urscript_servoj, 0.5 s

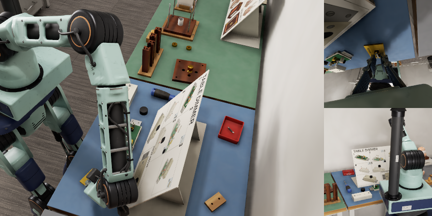R joints -2 61 -33 92 30 76 -39, 377 -117 884, -54 27 -79, -15 -96 -22, 17. Torso joints 430. Base. Camera 710 -442 1750, -25 61 -76, 89 46 7
servoj([-0.0320, 1.0701, -0.5732, 1.5994, 0.5194, 1.3315, -0.6888])
rq_move(224)
set_torso([0.430])
set_base([0.000, 0.000, 0.0000])

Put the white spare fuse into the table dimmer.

rq_move(255)
